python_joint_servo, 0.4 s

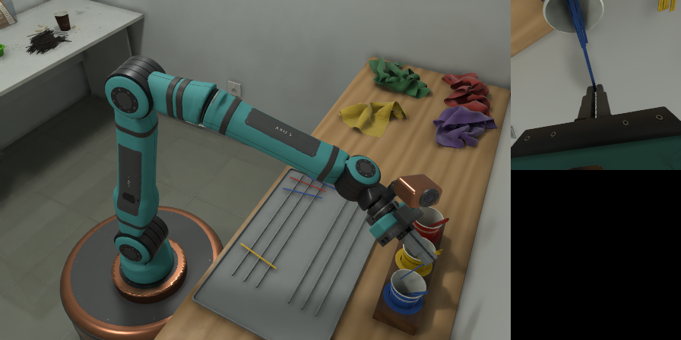R joints -33 5 103 -82 29 92, 802 359 215, 94 3 -35, -4 100 0, 5. Camera 1030 -277 977, -59 46 -67, 61 79 0
arm.servo_j([-0.583, 0.093, 1.802, -1.425, 0.515, 1.607])
arm.gripper.move(0.005)

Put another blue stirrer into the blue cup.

arm.servo_j([-0.581, 0.135, 1.883, -1.658, 0.509, 1.868])
arm.gripper.move(0.007)
